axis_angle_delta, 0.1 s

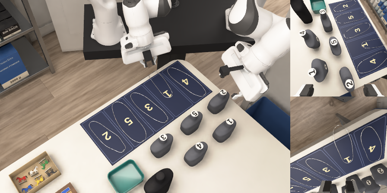R 413 -186 122, 28 21 -94, -13 97 18, 22. L 624 74 229, 9 -51 -86, -97 -23 4, 80. Camera 1222 -284 1110, -55 6 -84, 9 100 1

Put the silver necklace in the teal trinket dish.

right position: -2.3 2.7 -3.2; rotation: -0.36 -0.13 0.92 15.7
left position: 0.0 0.0 0.0
